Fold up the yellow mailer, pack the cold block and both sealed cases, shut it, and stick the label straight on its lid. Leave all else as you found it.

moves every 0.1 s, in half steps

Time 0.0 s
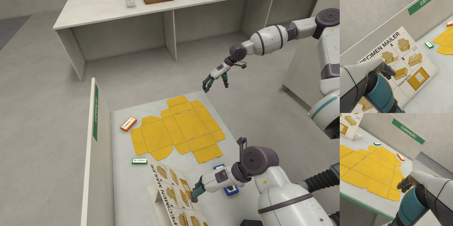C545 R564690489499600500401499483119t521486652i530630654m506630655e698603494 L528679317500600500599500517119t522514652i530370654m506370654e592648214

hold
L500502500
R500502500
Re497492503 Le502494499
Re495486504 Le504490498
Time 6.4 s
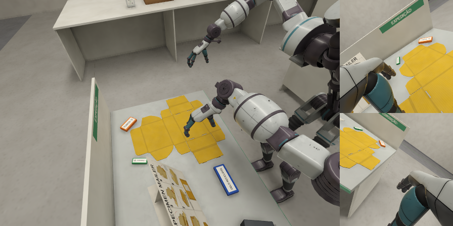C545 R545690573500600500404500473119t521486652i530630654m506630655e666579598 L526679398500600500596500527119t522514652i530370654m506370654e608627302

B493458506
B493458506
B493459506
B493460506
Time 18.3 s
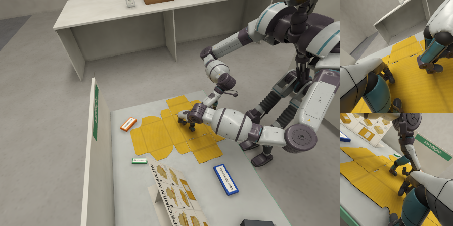C545 R545723459485599493412483456033t525520636i524593635m508555593e567688589 L511724439498600501563502422028t524476633i525410635m508446593e625672365

R483482496t499506496
R481480495t499507496 Li499492504
R478478494t498508495
R473474492t499508494 Lt501502501i499491504
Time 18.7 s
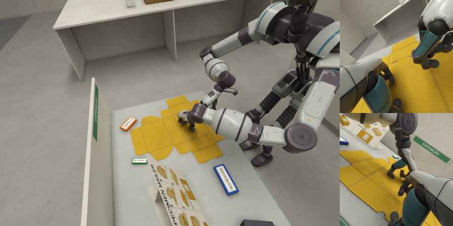C545 R543718458484598492412482456028t525525633i524593635m508555593e566687589 L511724439498600501563502422028t524476633i525409635m508446593e625672365

R472472490t498504497e482480492 Li498491504
R468466491t500498501
R456460488t500497502
R441466494499504503500 Li498490505
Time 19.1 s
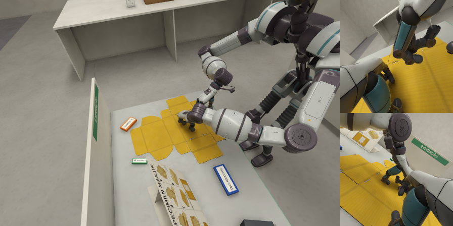C545 R536710456484598492412482456028t524525633i524593635m508555593e562683586 L511724439498600501563502422028t524476633i525409634m508446593e625672365

R425474507496514510500
R417486525492524518500e501494513 L504538500
R417496534490528523500e508500519 Lt501503502i498489505
R417506536490528528500
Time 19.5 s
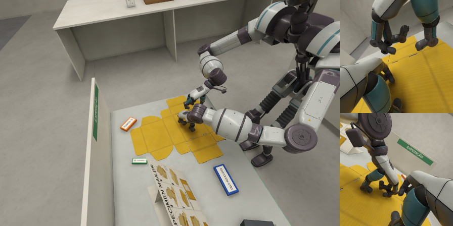C545 R520707461470595491409469472029t524524633i524593635m508555593e562681588 L511724439498600501563502422028t524476633i525408634m508446593e625672365

R424520531492526529500
R435530522494522528500
R448542510495516526500 Li498489506
R461550501497510519500e513524490 Lt501504502i498488506
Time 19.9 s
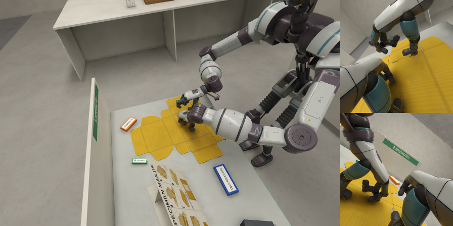C545 R507712465453588492413452486029t524524633i524593635m508555593e565686588 L511724439498600501563502422028t524475633i525408634m508446593e625671365

R474556495e509518490
R494520500500498500500e500498506
R520454513503490490500e490470528
R543400532504476483500e484436562 Li498487506
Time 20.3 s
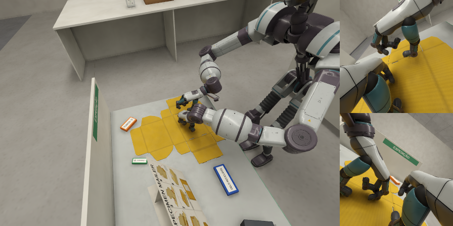C545 R509710466454589491413453483029t524524633i524593635m508555593e566686590 L511724439498600502562502422028t524475633i525408634m508446593e625672365

R558396548507460475500e489410595 Lt501505502
R560422553508444477500e505396623
R558454552508430484500 Li498487506
R552482548506422489500
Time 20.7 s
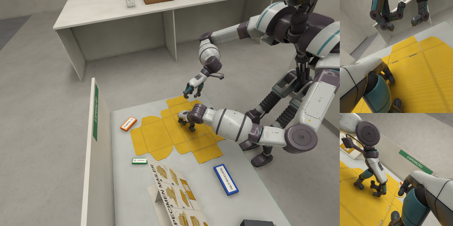C545 R522696476470594482423466446029t524524633i524593635m508555593e566667611 L511724439498600502563502422029t524476633i525408635m508446593e625672365

R549494545503418492500 Li498486506
R543504541501422493500
R533512534500434494500
R524520527499442492500e515428543
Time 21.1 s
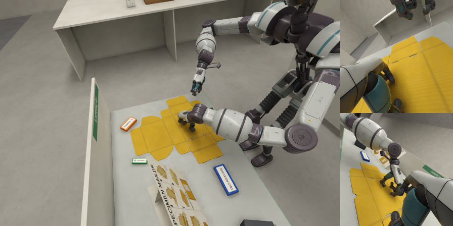C545 R532697483483595473458469415029t524524633i524593635m508555593e574650631 L511724439498600502563503422029t524476633i524408635m508446593e625672365

R512540519497456493500e506454521 Li498486506
R492568507498476494500e499490503
R482592499 Li498485506
R473596492
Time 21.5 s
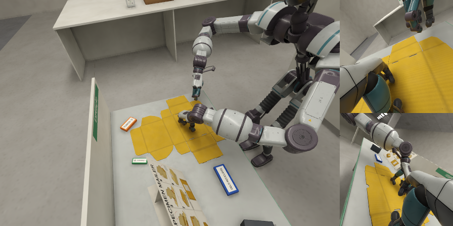C545 R531710484490595471470469410029t524524633i524593635m508555593e574646632 L511724439498600502563503422029t524477633i524408635m508446593e626672365

R475574493
R485540495500500500500
hold
hold
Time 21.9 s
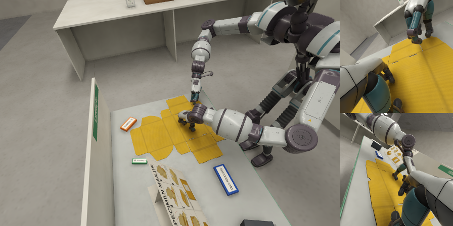C545 R529717483490595471471469410029t524524633i524593635m508555593e573650629 L511724439498600502563503422029t524477633i524408635m508446593e625672365

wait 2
Li497484505
R494506500
R491506499 Lt500503501
R491506499
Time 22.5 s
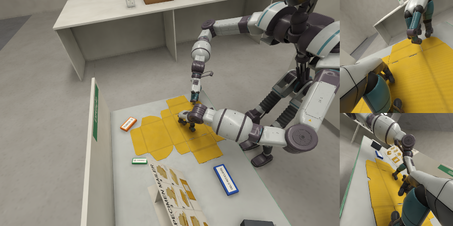C545 R529717483490595471470469410029t524524633i524593635m508555593e573650629 L511724439498600502563503422030t524477633i524408635m508446593e626672365

hold
hold
Lt501503501
hold
R503508490501506497500
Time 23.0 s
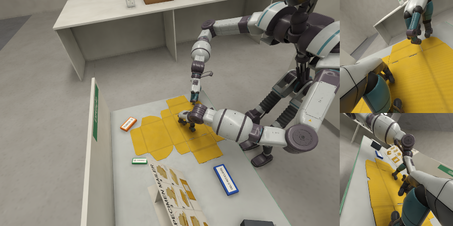C545 R529717483490595471470469410029t524524633i524593635m508555593e573650629 L511724439498600502563503422030t524477633i524407635m508446593e626672365

R516512476503520497500
R528512463505532496500
R530510458505538496500
R534512452507546495500 Lt502503500
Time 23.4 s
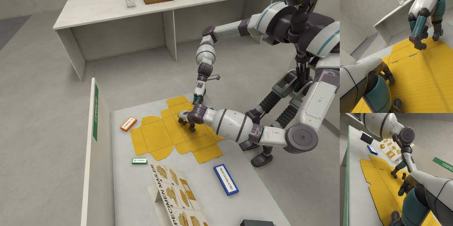C545 R535719477488596476451473417029t524524633i524593635m508555593e574662625 L511724439498600502562503422030t524477633i524407635m508446593e626672365

R545516441507556495500e509630416
R552516431509564494500 Lt502503500
R555516428509568494500 Lt501503501
R551514430510566494500e491610344
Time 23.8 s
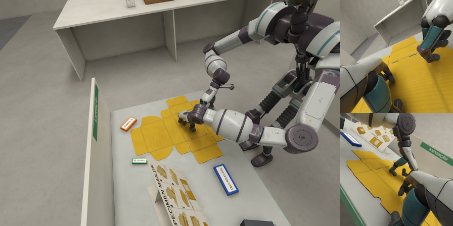C545 R545722464485598487419480445029t524524633i524593635m508555593e575687605 L511724439498600502563503422032t526478632i524407635m508446593e626672364

R534524452507544497500e501578385
R510528477504520500500e510542444
R497528497
Rt500499501 Lt500503501
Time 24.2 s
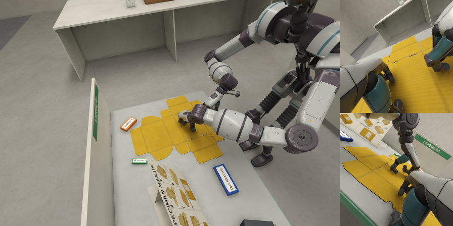C545 R549725460485598491412482457028t524525632i524593635m508555593e576698590 L511724439498600502563503422032t526479633i524407635m508446593e626672365

Li498485506
hold
hold
R481512497t500498502
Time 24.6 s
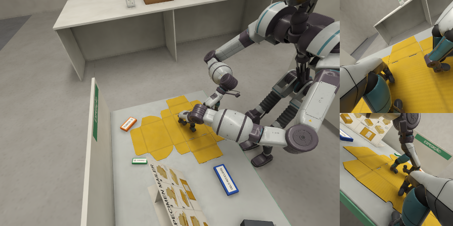C545 R549725460485599492412483456028t524525632i524593635m508555593e576698590 L511724439498600502563503422032t526479633i524407635m508446593e626672365

R470510495 Lt500503500
R467510494
R474510495t500499502 Lt501504501
R481512497
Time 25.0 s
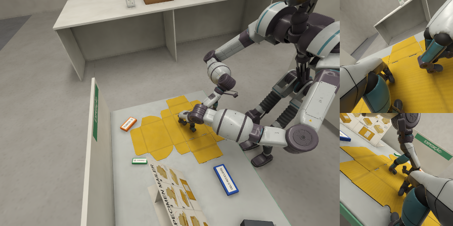C545 R545724459485599492412483456032t525521634i524593635m508555593e575697589 L511724439498600502563503422033t526480633i524407635m508446593e626672365

R483514496501500502500
Rt499502500 Lt502504500i498486506
Rt499503500
hold
R484512498t499504499
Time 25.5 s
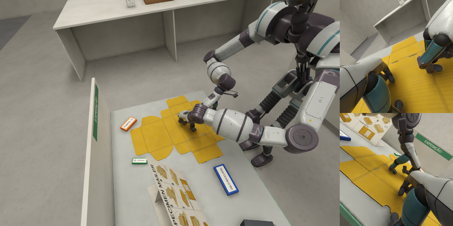C545 R545724459485599493412484456032t525521635i524593635m508555593e575697589 L511723439498600502563503422035t526481633i524406635m508446593e626672365

R484510498 Lt502503500i498487505
R484506498t499504498 Lt502504500
R484502498t499505498
R483496496
R483492496t499506497
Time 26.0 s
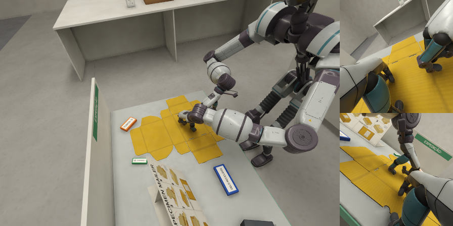C545 R545723459485599493412483456031t525522635i524593635m508555593e575697589 L511723439498600502563503422037t527483633i524405636m508446593e625672365

R483490496 Li498488505
Lt501501500
Rt498507496 Li498490505
Rt498507495
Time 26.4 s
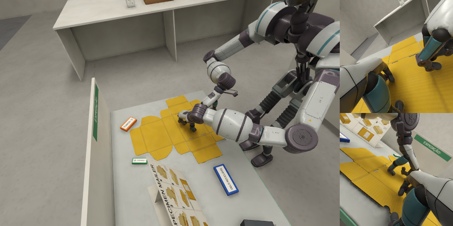C545 R545722459485599493412483456031t525522635i524593635m508555593e574696589 L511723439498600502563503422037t527482633i524405636m508446593e626672365

Li499491505
Rt499507495
Li499492504
hold
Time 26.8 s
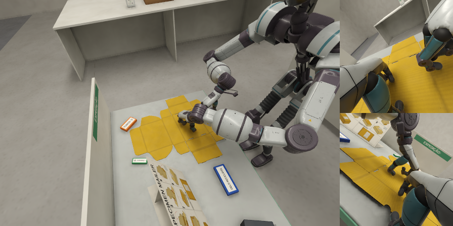C545 R545722459485599493412483456030t525523633i524593635m508555593e574697589 L511723439498600502563503422037t527482633i524405636m508446593e626672365

R481498495 Li499493504
R479494496t498507495 Li499494504
R477492496
R488496496t499499501e489490500 Lt501499501i499496504
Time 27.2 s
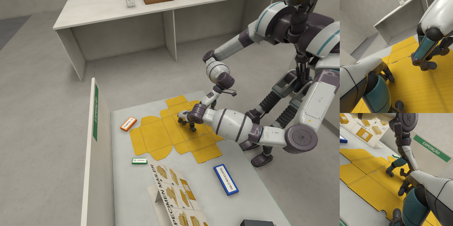C545 R542721459484598492412482456023t523530629i524593635m508555593e573696588 L510723439498600502563503422037t527483633i524404636m508446593e625672365

R490488497t501495504
R490480496 Lt502499501i500497504
R483474494t501497502
R478472494 Li499498504
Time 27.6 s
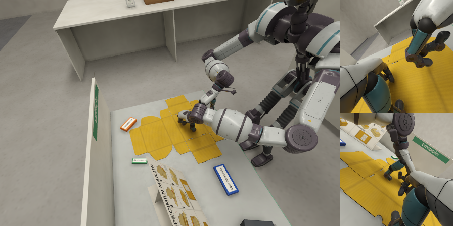C545 R540716458484598492412482456029t524524633i524593635m508555593e571694587 L510723439498600502563503422036t528482633i524405636m508446593e625672365

R474472493 Li500498504
R473476492 Li500499503
R470478491
R470484491 Li500499503
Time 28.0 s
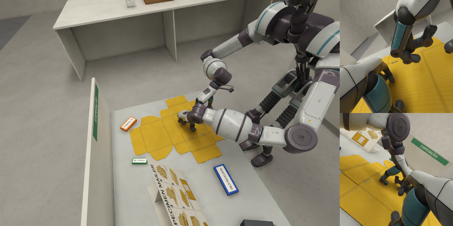C545 R536710456484598492412483456029t524524633i524593635m508555593e568692585 L510723439498600502563503422036t528482633i524405635m508446593e625672365

R478490494 Li500500503
Re494492500 Lt500500501
Li500501503
R496504500
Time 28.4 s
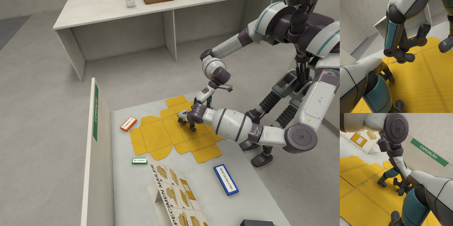C545 R534709456484598492412482456029t524524633i524593635m508555593e566690584 L510723439498600502563503422036t528481633i524405635m508446593e625672365

Li500502503
R512514504 Lt499500500
R545532514
R565554523 Li500502503
R564568524e541530533 Li500502503
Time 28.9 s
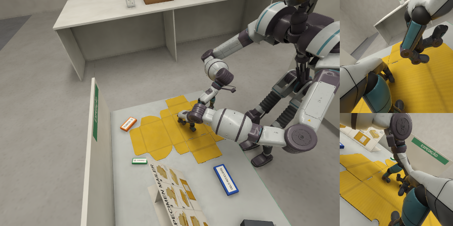C545 R542714459484598492412482456029t524524633i524593635m508555593e571694587 L510723439498600502563503422035t528481633i524406635m508446593e625672365

R543568515e533522528
R517554504e521514515 Li501503503
R499536498e511508506 Lt499500501
Lt498500500
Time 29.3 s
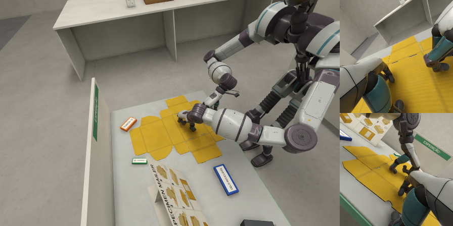C545 R548725461484598492412482456029t524524633i524593635m508555593e576697591 L510723439498600502563503423035t528481633i524406635m508446593e625672365

R496510500t500499501 Li500503502
hold
Li500504502
R493508499 L508542499
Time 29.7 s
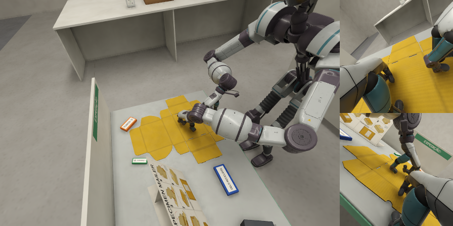C545 R548725461485599492412483456028t524525632i524593635m508555593e576697591 L510724439498600502563503423035t527481633i524406635m508446593e625672365

R484510493t500498502 L511548500i501504503
R474510489 L513554501
R469510489 L513556499
R473510492 Lt501500501
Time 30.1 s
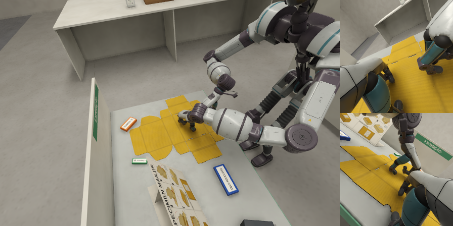C545 R545724459485599493412483456031t524522633i524593635m508555593e575696589 L511724440497600502563503423034t525481633i524407635m508446593e626672365

R481508495
R483506496499500503500 Lt502500501
R486502497498500505500 Lt503501501
R488498496495500509500t499503500
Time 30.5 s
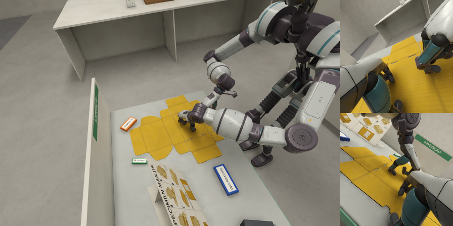C545 R544724459484598492412482456033t525520635i524593635m508555593e575696589 L511724440497600502563503423034t525480633i524407635m508446593e626672365

R488492498492500516500t499504499
R488486498489500522500
R488482498488500524500t499505497e512504519 Lt503500501
R490482497488500524500t499506496e512504519
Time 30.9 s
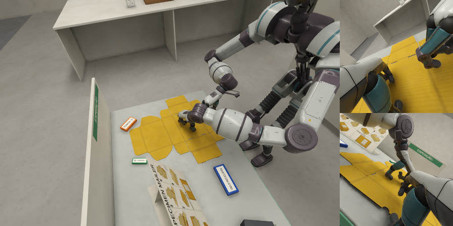C545 R544720459470594485416467457033t525520636i524593635m508555593e577698592 L511724440497600502563503422034t526480633i524407635m508446593e625672365

R488490496492500516500t499507495e509502511
R485496495495502509500t499507495e504500505
Rt500507495e500498500
Lt502501501
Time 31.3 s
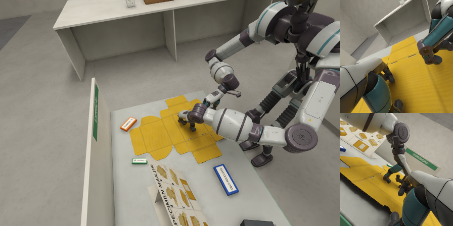C545 R545719459465592483417461459030t525523633i524593635m508555593e579698594 L511724440497600502563503422033t526480633i524407635m508446593e626672365

Rt500506497
hold
Rt500506498
R480502493498500505500t499506498
R480494493496500510500
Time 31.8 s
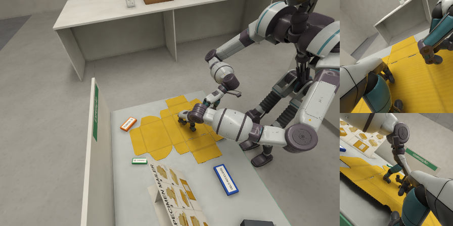C545 R545718459465592482418460459029t525524632i524593635m508555593e579698594 L511724440497600502563503422033t526480633i524407635m508446593e625672365

R478488494494500513500
R475484493494500511500
R473484492498500505500
R468486489501502497500t499504499 Lt501500501
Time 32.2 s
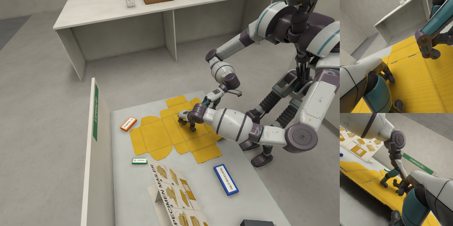C545 R544714459459589479421454460027t524526631i524593635m508555593e579698595 L511724440497600502563503422033t526480633i524407635m508446593e625672365

R462486487503502492500t499503500
R458486487507500486500t500501502
R454488487510500483500
R450490484511500480500t500499503e458472470
